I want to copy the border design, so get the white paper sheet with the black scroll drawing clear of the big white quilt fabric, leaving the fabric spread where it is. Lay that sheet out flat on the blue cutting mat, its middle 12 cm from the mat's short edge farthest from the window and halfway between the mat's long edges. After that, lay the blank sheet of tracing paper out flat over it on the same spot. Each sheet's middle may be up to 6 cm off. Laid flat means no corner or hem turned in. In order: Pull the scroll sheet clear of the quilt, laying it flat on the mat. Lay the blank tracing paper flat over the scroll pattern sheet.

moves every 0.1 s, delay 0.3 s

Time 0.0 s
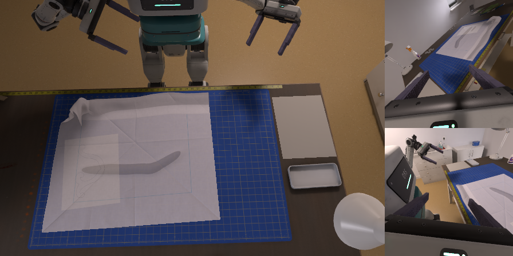C568 R446709427584552484469520407128e346729467 L569718418455542421427534560128e590753510

hold
R499501498500501500500 L499501498499501498500
R497503496501503501497 L496503496497503496492
R493506491501506502500 L491507491495506492500
R489510485502509503493 L486511485492510486494
R485513479503513503500 L482512481489513483500
R480517474503516504496 L480512480487514481494
R477518473503517505500 L477512481487514481500
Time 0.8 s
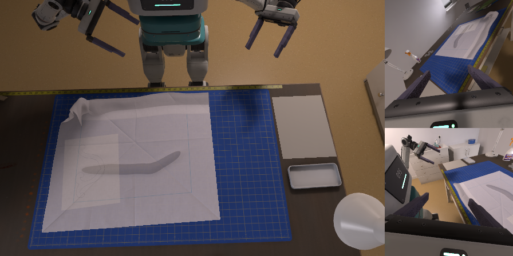C568 R444711424582554479463521409126e346729468 L567721415453542422435544563114e590754509

R476518472503518506497 L475511481487514481494
R475518472502519506500 L474510482487514481500
R474518474502519505496 L473508483486514481495
R473517475502519505500 L472507484486514481500
R473517475502519505496 L471506484486514482495
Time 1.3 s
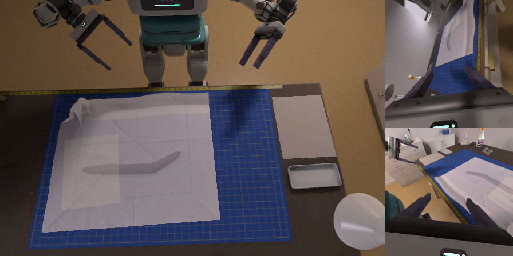C568 R431722408565563457432521429114e346730474 L553728403447541426479578559102e590756503

R472516475501519505500 L470505485486515482500
R471515476501519505496 L470505487485515482494
R470515477501519505500 L469504488485514482500
R470515478500519504496 L469503489485514483495
R470514478499519504500 L469502490484514483500
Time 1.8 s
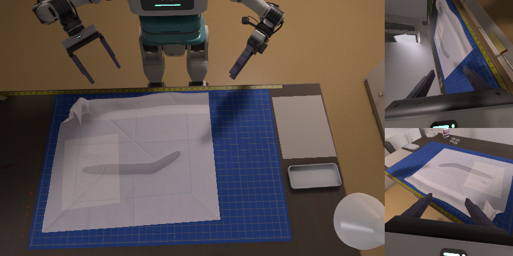C568 R417730395543569441412517456102e345729477 L538731395442541430519591538086e594754496

R469512479499519505496 L469502491484514483497
R468511480499519505500 L473502493484514483500
R469511481499519504497 L479502494484513483500
R469510481498519504500 L484501496484513483500
R468509482498518504497 L488501497484514483497
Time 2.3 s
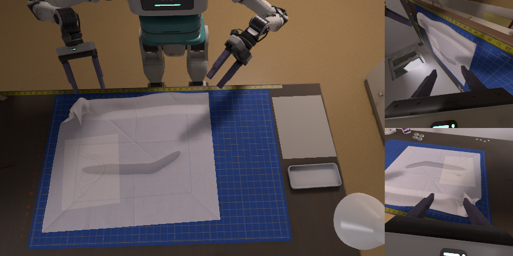C568 R398739382510571430400508494094e342721477 L519733389437541434557582496078e600748483

R471507485498516504500 L491501497484514483500
R476506488498514503500 L492501497484513483500
R482504491498510503500 L494501498484513482500e502494490
R489503495499506502500 L495501498484513482500
R495502497499504501500 L495501498484513483500
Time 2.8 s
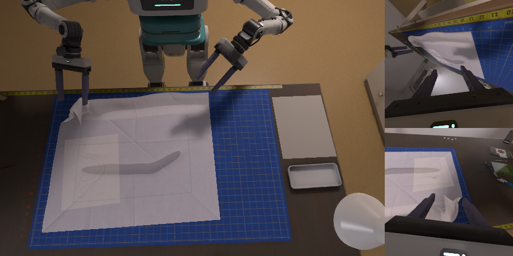C568 R384743374484569429403502523088e342717472 L513734387434543438573556461075e602744477

L495500498484513483497
L495500498484514482500
L495500497484514482500
L496500497484513483500
L496500497484513483500
